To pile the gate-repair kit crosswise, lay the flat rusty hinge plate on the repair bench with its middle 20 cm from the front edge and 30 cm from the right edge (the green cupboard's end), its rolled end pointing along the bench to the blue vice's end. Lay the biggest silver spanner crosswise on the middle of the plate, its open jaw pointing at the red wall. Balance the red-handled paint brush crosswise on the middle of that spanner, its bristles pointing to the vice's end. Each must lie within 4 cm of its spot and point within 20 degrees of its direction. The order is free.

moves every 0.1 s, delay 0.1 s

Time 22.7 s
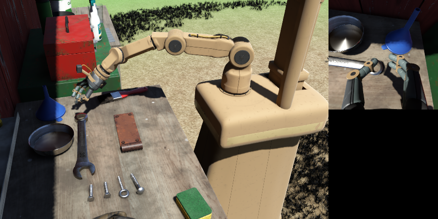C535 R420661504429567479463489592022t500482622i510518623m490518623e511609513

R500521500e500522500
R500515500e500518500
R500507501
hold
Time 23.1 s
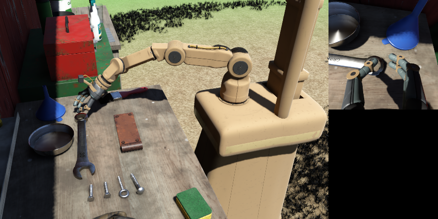C535 R420670504429567479463489592022t500482622i510518623m490518623e512618513

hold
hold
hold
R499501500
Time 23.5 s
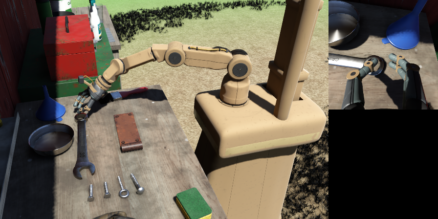C535 R420671504429567479463489592022t500482622i510518623m490518623e512619513

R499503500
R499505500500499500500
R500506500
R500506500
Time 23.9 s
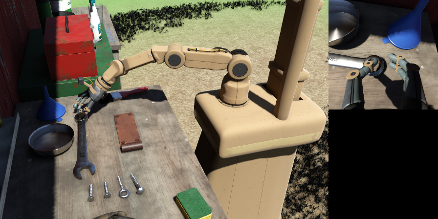C535 R419672504429567478462489592022t500482622i510518623m490518623e511621513

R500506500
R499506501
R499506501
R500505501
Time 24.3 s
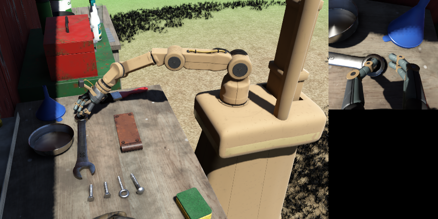C535 R419675504429567478462489592022t500482622i510518623m490518623e511623513

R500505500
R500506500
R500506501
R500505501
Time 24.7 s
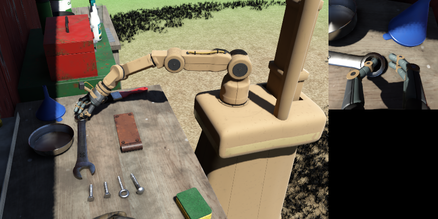C535 R419677504429567478462489592021t500482622i510518623m490518623e511625513

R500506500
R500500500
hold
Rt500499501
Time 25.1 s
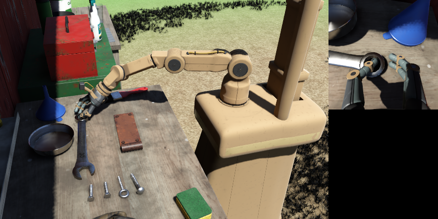C535 R419677504429567478462490592022t500482622i510518623m490518623e511625513

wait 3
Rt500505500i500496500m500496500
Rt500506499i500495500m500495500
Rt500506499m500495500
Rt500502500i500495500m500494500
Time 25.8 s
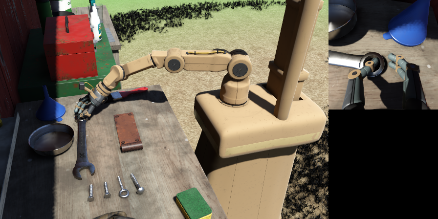C535 R419677504429567478462489592017t500484623i510516623m490517623e511625513

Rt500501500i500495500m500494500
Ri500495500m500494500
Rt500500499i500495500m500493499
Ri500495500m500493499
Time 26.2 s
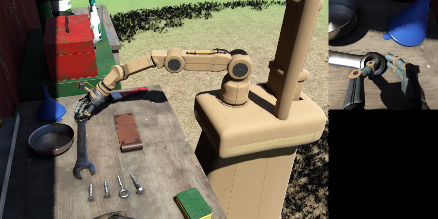C535 R419677504429567478462489592011t500486623i510510623m490513624e511625513

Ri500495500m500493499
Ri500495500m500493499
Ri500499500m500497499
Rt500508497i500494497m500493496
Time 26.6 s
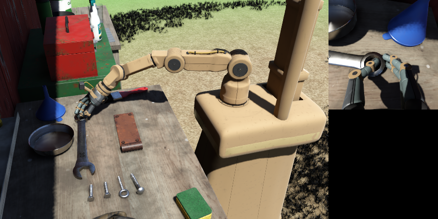C535 R419677504429566478462489592007t500485622i510505623m490508624e511625513

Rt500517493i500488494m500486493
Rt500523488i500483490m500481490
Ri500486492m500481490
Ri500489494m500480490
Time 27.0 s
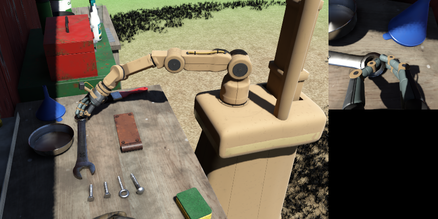C535 R419677504429567478462489592000t500489621i510499621m490507623e511625513

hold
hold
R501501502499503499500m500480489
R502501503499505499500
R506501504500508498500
